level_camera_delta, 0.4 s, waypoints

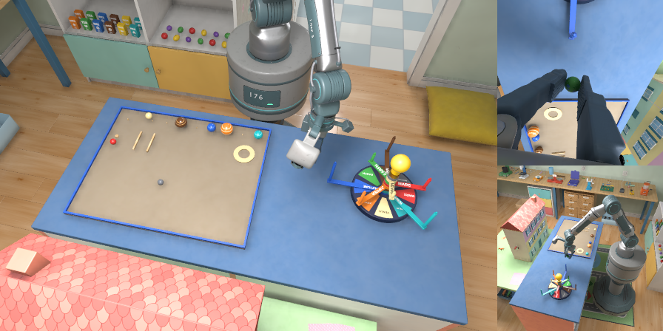R 170 857 604, -6 99 -13, -38 -14 -91, 24. Base. Camera 1009, -1 83 56, 100 1 0

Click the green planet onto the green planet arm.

R645476521500500500492
